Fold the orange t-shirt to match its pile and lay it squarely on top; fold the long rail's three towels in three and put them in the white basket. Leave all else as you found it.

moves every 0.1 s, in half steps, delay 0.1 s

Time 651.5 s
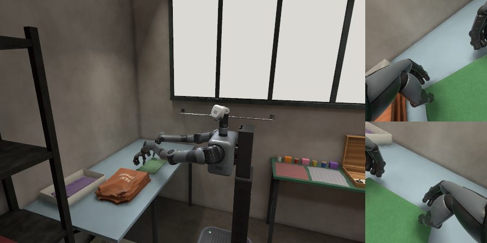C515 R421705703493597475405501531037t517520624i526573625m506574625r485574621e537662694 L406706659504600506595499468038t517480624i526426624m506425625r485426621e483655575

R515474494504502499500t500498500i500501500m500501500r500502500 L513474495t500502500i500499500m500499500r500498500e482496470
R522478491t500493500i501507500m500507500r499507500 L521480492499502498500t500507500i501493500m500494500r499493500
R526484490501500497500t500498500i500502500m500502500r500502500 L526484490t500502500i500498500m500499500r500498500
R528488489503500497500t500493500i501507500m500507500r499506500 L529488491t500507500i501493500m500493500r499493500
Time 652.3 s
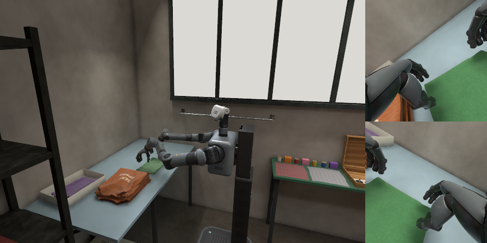C515 R431698699495598479406502533055t516511624i527582625m506582625r484583621e546663700 L416700655504600505594498467056t516490624i527417625m506417625r484417621e478657563

R515496494t500491500i501509500m500510500r499509500 L513496495t500509500i501491500m500491500r499491500
Ri501509500 L506498498i501492500r499492500
R502500499 L502498499
hold
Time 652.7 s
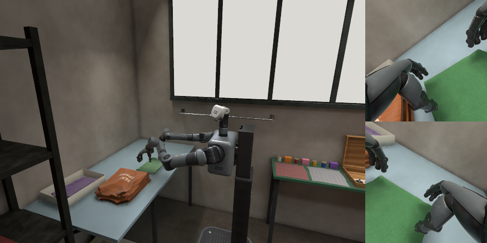C515 R434697698497598480406504533073t516502624i528591625m506592625r483592621e548663701 L418699655506600505594496467074t516498624i528408625m506408625r483408621e477658561

hold
R496502501t501501500i500499500r500499500 L496504501i500501500r500501500
R493506503503500501500t501503500i500497500m500497500r500497500 L490506502t501495501i500503501m500501500r500503500
R489510504504500500500t501504500i500498500m500499499 L484510504t501498500i500503500m500502500r500502500
R486512508506500498500t500510501i500495501m500497500r500496500 L481512505t500498500i500502500m500501500r500504500
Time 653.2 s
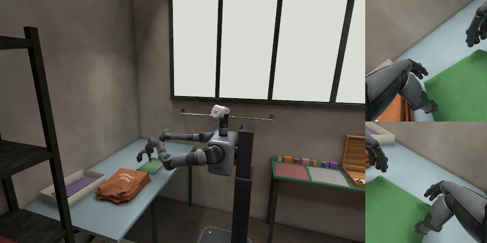C515 R433698699497598480406504533073t517502624i528591625m506592625r483591621e548664701 L417700655506600505594496467074t516499624i528409625m506408625r483408621e478658562

R483514506508498499500t500503500i500497500m500496500 L479516508501502502500t500492500i500504500m500502500
R483518506508498499500t500503500m500498500r500495500 L477518507t500498500m500505500r500504500
R484520508508500499500t500508500i500495500m500497500 L474518506499500503500t500497500i500504500r500504500
R482520509508500499500t500502500i500498500m500496500r500496500 L477518507t500498500i500504500m500505500r500505500
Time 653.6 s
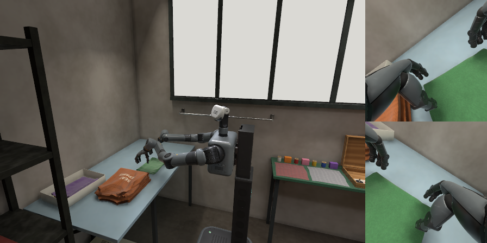C515 R430702700498599485406503533063t517508624i527587625m506588625r484587621e544663699 L412703656505600505594497466064t517493624i527413625m506410625r484412621e479657566

R485524506510500498500t500503500i500496500m500495500r500495500 L481522507i500504500m500505500r500505500
R487524505510500498500t500502500i500496500m500495500r500495500 L482526505501500502500t500497500i500504500m500505500r500505500
R488526502i500496500m500495500 L486528503i500504500m500505500r500504500
R492528501501500497500i500496500m500495500r500497500 L491528504499500498500t500497500i500504500m500505500r500503500
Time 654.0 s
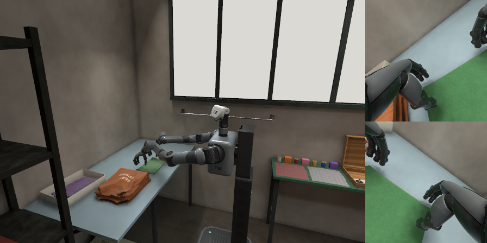C515 R426707702500600492406502533054t517512624i527583625m506584625r484581621e540664696 L408708658504600505594497466057t517491624i527418625m506417625r484418621e482656573

R494528502t500503500m500498500 L494526502t500497500
R497524503499500498500t500500499i500498500m500498500 L496524501499500498500t500496500i500502500
R498520501499500498500t500503500i500498500 L496522500r500501500
R497514499499500498500t500509498i500494499m500496499 L498514501499500498500i500502500m500501500
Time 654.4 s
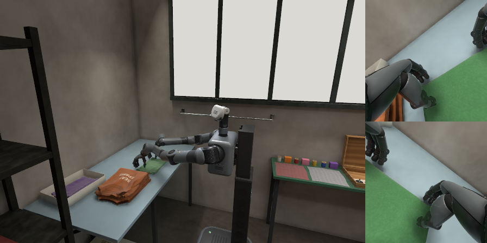C515 R425713703501600492406504533047t517515624i526579625m506580625r485579621e537665693 L406714658506600504594496466050t517488624i526421625m506421625r485421621e485656579

R500508500t499500500i500499500m500499500 L500506500t500492499i500506499m500503499
Rt500498500i500501500 Lt500498500i500501500m500501500
Li500499500m500499500
Li500497500
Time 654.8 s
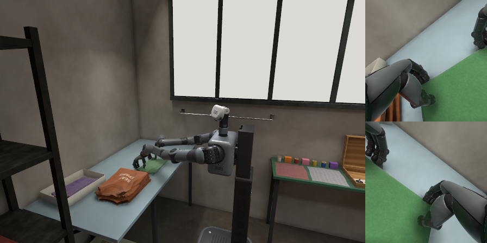C515 R424715703502600491406505533044t517517623i526577625m506578624r485579621e537665692 L406716658507600504594495466042t517482624i526425625m506423624r485422621e488655582

Rt500499500 Lm500499500
R496506501 L498506501
R494510500 L497510503
R496506500 L495504504
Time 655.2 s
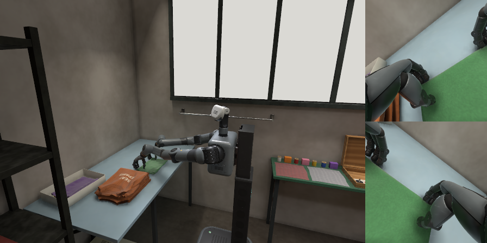C515 R424716703502600491406505533046t517516623i526578625m506578625r485579621e536665692 L406718658507600504594495466045t517484624i526422625m506422625r485422621e488655584

Re498498501 L496498500e500484506
hold
hold
L502502499500498500500
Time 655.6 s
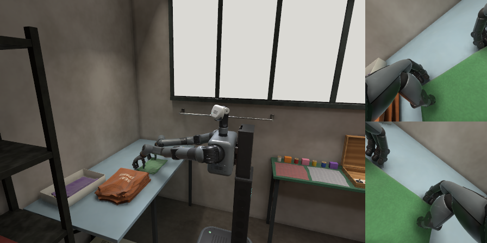C515 R424716703502600491406505533046t517516623i526578625m506578625r485579621e536665691 L405718658507600503594495466045t517484624i526422625m506422625r485422621e490652587

hold
hold
hold
hold
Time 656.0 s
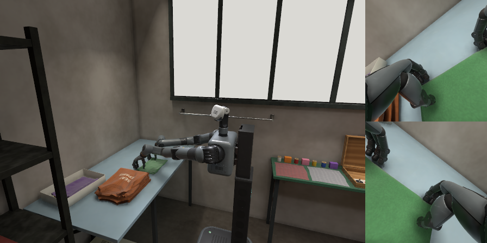C515 R424716703502600491406505533046t517516623i526578625m506578625r485579621e536665691 L405718659507600503594495467045t517484624i526422625m506422625r485422621e491652587

hold
Le493506492
Re501506502 Le484512480
Re500510504 Le480514476
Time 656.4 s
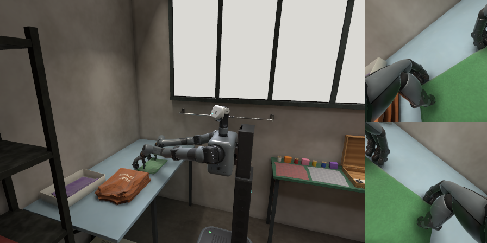C515 R424716703502600491406505533046t517516623i526578625m506578625r485579621e536665691 L405718659507600503594495467045t517484624i526422625m506422625r485422621e490653587

Re500512504 Le481514477
Re500512504 Le484514480
Re500512504 Le485512484
Re500514504 Le488514485
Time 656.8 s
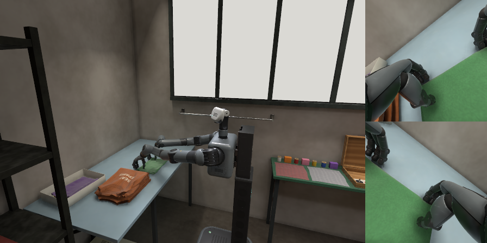C515 R424716703502600491406505533046t517516623i526578625m506578625r485579621e536669692 L405718659507600503594495467045t517484624i526422625m506422625r485422621e485657581

Re500514504 Le489514489
Re499514503 Le492512490
Re499512503 Le493510492
Re499510503 L502500499e493510494
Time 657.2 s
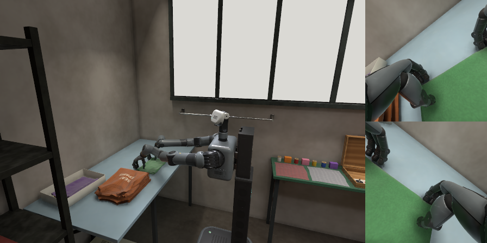C515 R424716703502600491406505533046t517516623i526578625m506578625r485579621e536671693 L405718658506600503594495467045t517484624i526422625m506422625r485422621e484659579

R500500500e499510503 Le496510495
Re499508503 Le497506497
L500500500
hold
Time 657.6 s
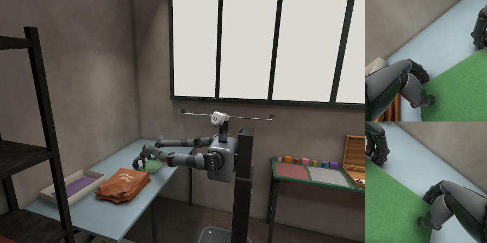C515 R424716703502600491406505533046t517516623i526578625m506578625r485579621e536673693 L405718658507600503594495467045t517484624i526422625m506422625r485422621e483661578

R500500500
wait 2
R500504500 L500504500
R500508500 L500508500
R502510499 L500510500
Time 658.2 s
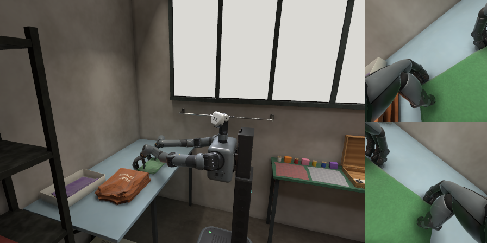C515 R423717703502600491406505533046t517515623i526578625m506578625r485579621e536673693 L405718658507600503594495467045t517484624i526422625m506422625r485422621e483661578

R502510499 L500508500
R500510500 L500506500
L500508500
L500508500t500501499
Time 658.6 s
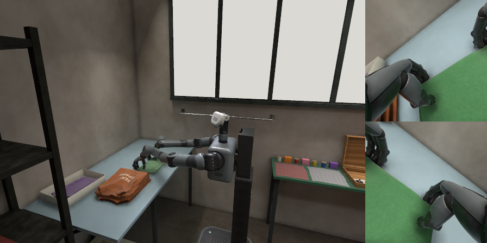C515 R424718703502600491406505533046t517515623i526578625m506578625r485579621e536674693 L405719658506600504594495467045t517484624i526422625m506422625r485422621e483662579

L501508502
hold
hold
R502510499t500503500i500498500m500499500r500495500 L500508500t500499500i500501500r500505500
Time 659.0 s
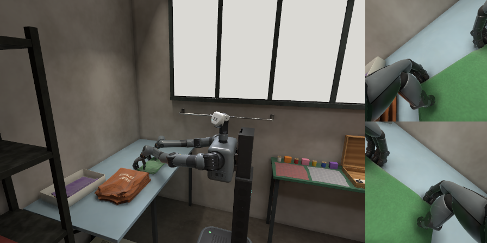C515 R424718703502600491406505533046t517516623i526578625m506578625r485579621e535674693 L405720658507600503594495467045t517484623i526422625m506422625r485422621e484662579

R504510499t501510499i500494499m500497499r501494500 L502508499t500493500i500504500m500502500r501506500
R504510500t502517498i499491499m500495499 L504508499t501486499i499508499m500504499
R504508500t502519497i499490498m500494499r500496500 L502508499t501482498i499510499m500506499r500503500
R502508499t501516497i499492499m500494500r500496500 L502508499t501483497i499509499m500506499r500503500
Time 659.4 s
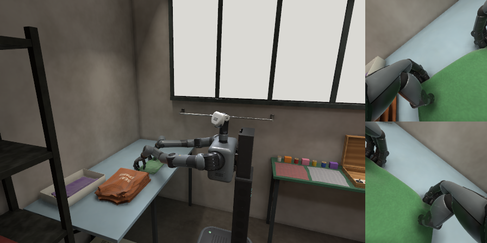C515 R425717703502600491406505533032t517525623i526571624m506574624r485573621e536674693 L406720658507600503594495467034t517477623i526428624m506424624r485427621e483662578

R502510499t501511498i499493499m500494500r500495500 L502508499t501487497i499507499m500506499r500505500
R504508500t500508498i500494499m500494499r500495500 L502508499t501491498i500507499m500507500r501506500
R504508500t501507498i500494499m500495499r500495500 L502508499t501493499i500506499m500506500r501506500
R504510500t500506498i500495499m500495499r500495500 L504508499t501494499i500505499m500505500
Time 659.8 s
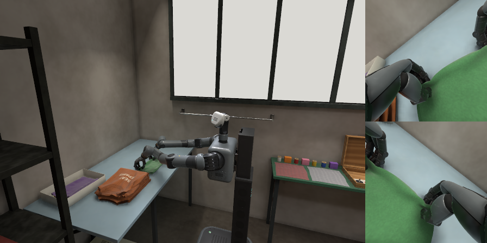C515 R425718702502600491406505533012t518537620i525563623m506567623r486567621e537674694 L407720658506600504594495467013t518463620i525436623m506432624r486433621e482663576

Rt501506499i500495500 L503508497t501494498i500506499m500505499r500504500
R504508500i500495499m500497500r500497500 L503508497t501494498m500505499r500504500
R506510500t501506499m500497500r500498500 L503508497t500494499i500506499r500504500
R506510500t500506498i499494498m500496499r500497500 L504508499
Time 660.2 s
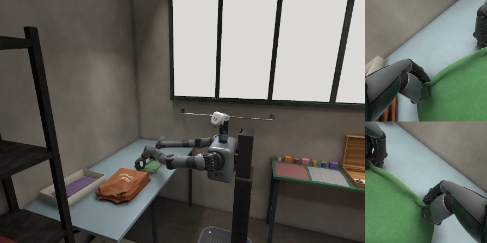C515 R426718702502600491406504533007t518539620i525562623m506565623r486563621e538675695 L408720658506600504594495467006t518460620i525439623m506437623r486438621e481663574

R506510500 L503508497t500494499i500506499m500503500r500502500
R506510500t500506498i499493498m500496499r500498500 L505508496t501493498i499507498m500504499r500503500
R506510500
R506510500r500499500 L504510499t501492498i499508498m500505499r500503499
